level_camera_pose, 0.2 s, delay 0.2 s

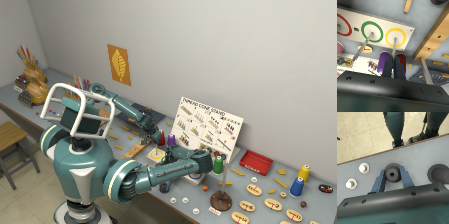R -46 1178 975, -26 90 -34, -79 1 61, 36. L -93 1076 1219, 21 93 29, -81 0 59, 7. Base. Camera 1204, -1 58 82, 100 2 0
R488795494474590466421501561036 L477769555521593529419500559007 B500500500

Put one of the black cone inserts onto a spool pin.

R489793494474590465421501561001 L477771555521593529419500559000
